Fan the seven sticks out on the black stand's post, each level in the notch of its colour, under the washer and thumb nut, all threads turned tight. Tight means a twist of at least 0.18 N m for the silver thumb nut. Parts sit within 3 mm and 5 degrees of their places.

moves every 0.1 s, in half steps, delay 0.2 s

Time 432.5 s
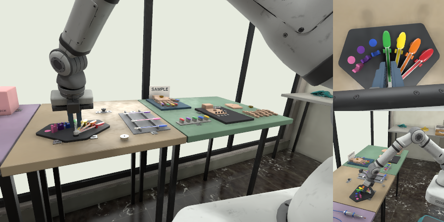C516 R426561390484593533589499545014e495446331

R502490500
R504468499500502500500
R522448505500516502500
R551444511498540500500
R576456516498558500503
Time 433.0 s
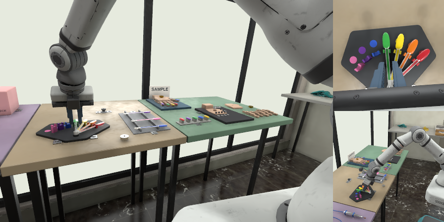C516 R427556391485593533590499544015e496445330

R592478519498568500500
R598496519498572500504
R596502518498572500500
R592500517500572500500
R592500517500574500500
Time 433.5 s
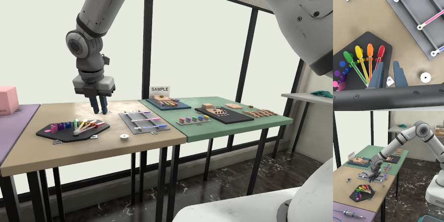C516 R452549396507594534598500480019e505437329

R593500515500574500500
R597500516498572500500
R597506516498570502503
R593518515500566502500
R571532511500552500500
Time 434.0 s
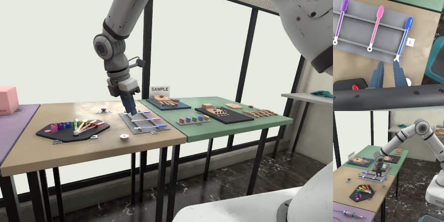C516 R475549400526594523568500427019e511435333

R542544505500530498500
R516540501500514498500
R504520501
hold
hold
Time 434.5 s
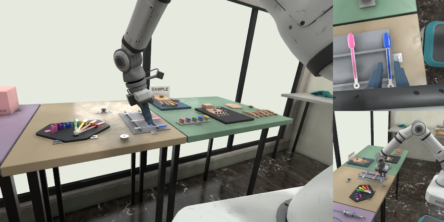C516 R489558402532594514540500408022e514438341

hold
hold
R500514500
R500528500
R500522500
R500508498500500500478
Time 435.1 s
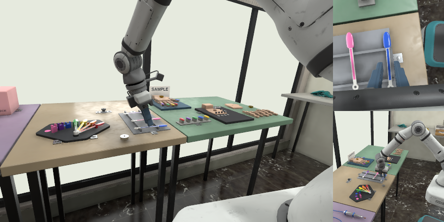C516 R489561402532594514540500408022e512440342

hold
hold
hold
hold
hold
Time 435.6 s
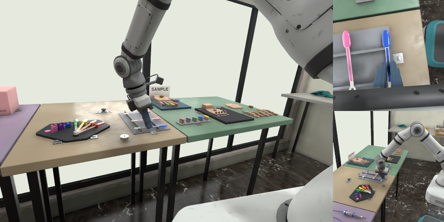C516 R489562401532594514540500408007e512441343

R500496500
R498480502500494500500
R495462505500486500500
R478448508500464500500
R457446509500444500500
R438462503500434500500
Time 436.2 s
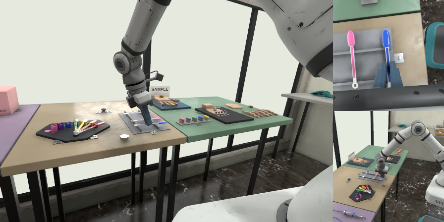C516 R488558402531594516545500410007e513439341

R423482498500432500500
R417494495500430500500
R416498492500430500500
R417500489500430502500
R413500486500430502500
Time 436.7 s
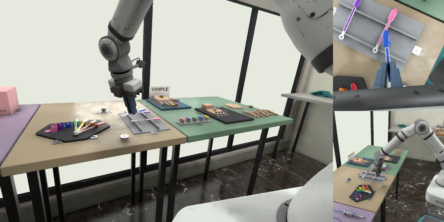C516 R471550403517594530587499452007e512435334

R414500482500428500500
R413500476500428500500
R412500471500430500500
R411500467500430500500
R411502465500434500500
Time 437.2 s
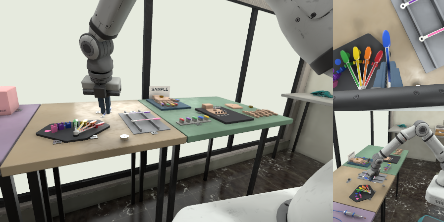C516 R447550398495594533599499517007e506437331

R418506464500440500500
R441516471500458500500
R465526482500478500500
R483520492
hold
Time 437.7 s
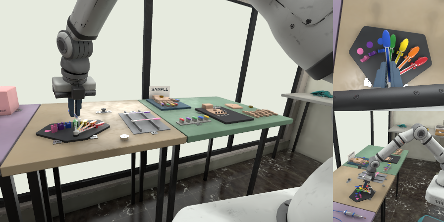C516 R425552389479594525575499566007e499442330

hold
R502500500
hold
R500500500500498500500
hold
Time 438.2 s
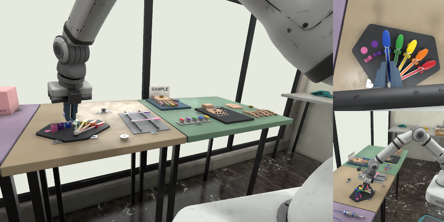C516 R423555388478594525573499569007e497444330

hold
R500502498
R500504498
R500506498
R500508500
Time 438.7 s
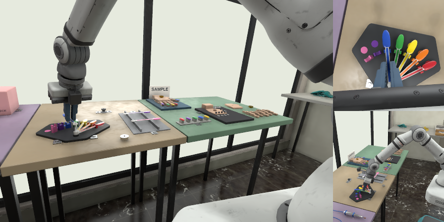C516 R423555388477594524572499569007e497444331

R500512500
R500514500
R502516500
R502516500
R500512500
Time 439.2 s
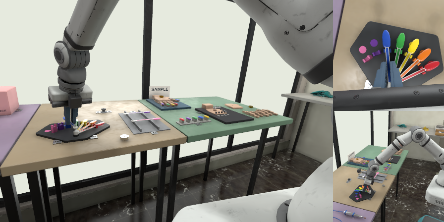C516 R423559388477594524572499569007e496445331

R500508500
hold
hold
R500502500500502500510
R500502500500502500508
R500500500500500500500
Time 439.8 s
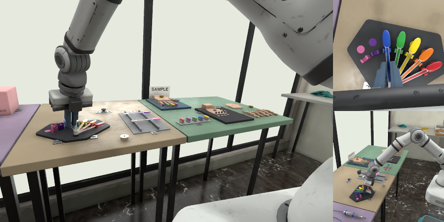C516 R423560388477594524572499569007e496446332

hold
hold
hold
R502490500
R504470503500502500500
